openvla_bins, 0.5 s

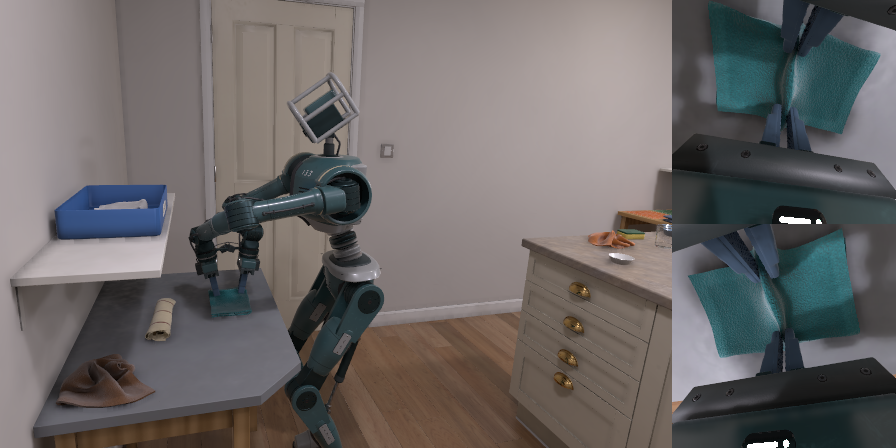R -333 228 1612, -22 96 16, -31 -23 92, 6. L -412 232 1582, 15 94 30, 31 24 -92, 10. Base. Camera 1426, 4 -97 -24

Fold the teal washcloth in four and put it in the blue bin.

129 93 124 129 106 122 11 132 96 116 129 106 123 17 128 128 128
